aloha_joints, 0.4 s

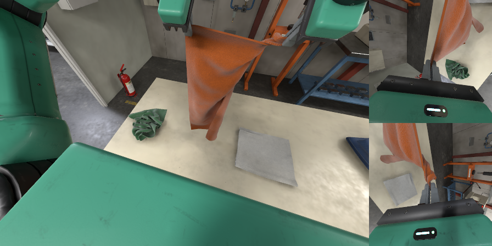R joints 126 37 -82 122 90 -96 -6, 492 -112 1377, 65 0 -76, 76 0 65, 4. L joints 119 38 -75 122 87 -101 -8, 495 126 1372, 64 -1 -77, -77 0 -64, 3. Torso joints 710. Base. Head 17 54. Camera 124 22 1491, 55 17 -82, 30 -95 0
[2.080, 0.672, -1.306, 2.132, 1.526, -1.768, -0.136, 0.03, 2.205, 0.651, -1.433, 2.122, 1.569, -1.676, -0.100, 0.03, 0.710, 0.000, 0.000, 0.000, 0.302, 0.951]

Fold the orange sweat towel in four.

[2.079, 0.674, -1.306, 2.131, 1.524, -1.767, -0.138, 0.03, 2.203, 0.655, -1.434, 2.123, 1.568, -1.675, -0.103, 0.27, 0.710, 0.000, 0.000, 0.000, 0.301, 0.951]
